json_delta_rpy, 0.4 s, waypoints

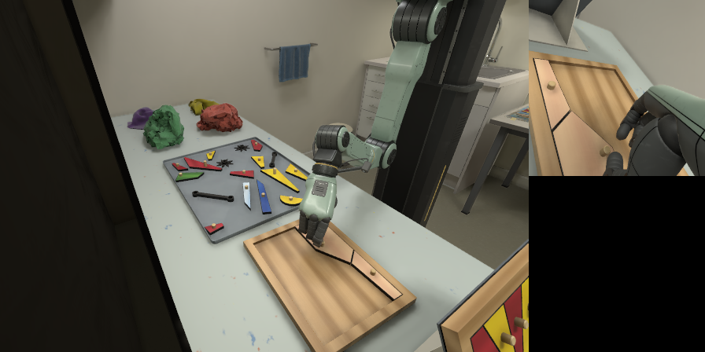R 550 171 46, 4 2 -100, 82 57 4, 10, tips 22 36 129, 23 77 130, 8 52 88, -13 48 79. Base. Camera 940 547 566, -44 -73 -53, -85 52 -2

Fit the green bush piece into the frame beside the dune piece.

{"arm": {"position": {"x": 45.4, "y": -128.9, "z": 12.5}, "rotation": {"roll": -0.4, "pitch": 0.6, "yaw": -24.0}, "thumb": {"thumb_x": 0.1, "thumb_y": 0.2, "thumb_z": 0.2}, "index": {"index_x": 0.1, "index_y": 0.4, "index_z": -0.2}, "middle": {"middle_x": 0.0, "middle_y": 0.1, "middle_z": 1.9}, "ring": {"ring_x": 0.0, "ring_y": 0.3, "ring_z": 0.5}}, "base": {"forward": 0.1, "left": 0.0, "turn_left": 0.0}}
